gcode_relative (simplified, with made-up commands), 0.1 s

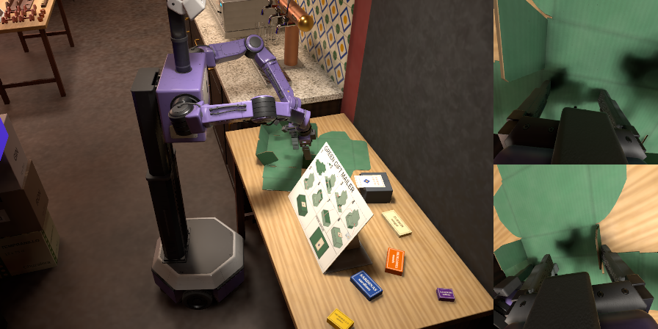R 576 4 86, 24 22 -94, -14 -96 -26, 94. L 538 166 17, 14 -2 -99, -14 -99 0, 93. Base. Camera 301 -1591 1279, -1 78 -62, 100 -1 -3

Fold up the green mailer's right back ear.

T1 G91 G1 X1.6 Y10.8 Z-7.3
T2 G91 G1 X0.0 Y0.0 Z0.0 A0.0 B0.0 C0.0 S94.0
